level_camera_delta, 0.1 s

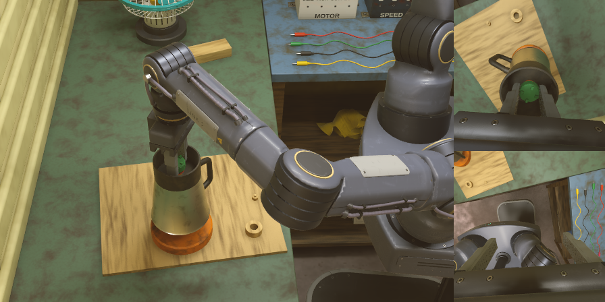R 229 653 1176, 0 100 0, 10 0 99, 110. L -92 893 876, 0 100 1, -35 1 -94, 30. Base. Camera 1108, 0 70 71, 100 0 0

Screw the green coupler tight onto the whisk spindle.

R500500500 L500500499500499500515 B500500500
